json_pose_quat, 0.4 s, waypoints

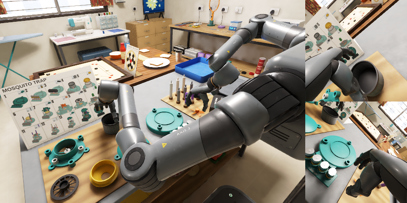R 393 20 122, 1 -2 -100, 98 21 1, 63, tips 17 7 123, 27 87 125, 6 86 125, -13 40 67. L 635 374 98, -1 0 -100, -100 1 1, 96, tips 17 27 115, 31 -119 115, 6 -121 116, -19 -120 113. Base. Camera -22 574 598, 68 -48 -55, -60 -80 -4
{"right": {"position": [0.393, 0.020, 0.122], "rotation": [0.012, 0.629, 0.777, -0.004], "gripper": 0.063, "thumb": [0.017, 0.007, 0.123], "index": [0.027, 0.087, 0.125], "middle": [0.006, 0.086, 0.125], "ring": [-0.013, 0.040, 0.067]}, "left": {"position": [0.635, 0.374, 0.098], "rotation": [0.001, 0.705, -0.709, -0.003], "gripper": 0.096, "thumb": [0.017, 0.027, 0.115], "index": [0.031, -0.119, 0.115], "middle": [0.006, -0.121, 0.116], "ring": [-0.019, -0.120, 0.113]}, "base": [0.000, 0.000, 0.000]}

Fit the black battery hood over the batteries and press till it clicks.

{"right": {"position": [0.410, -0.126, 0.114], "rotation": [0.002, 0.563, 0.827, -0.002], "gripper": 0.064}, "left": {"position": [0.635, 0.375, 0.098], "rotation": [0.000, 0.705, -0.709, -0.003], "index": [0.031, -0.120, 0.115]}}
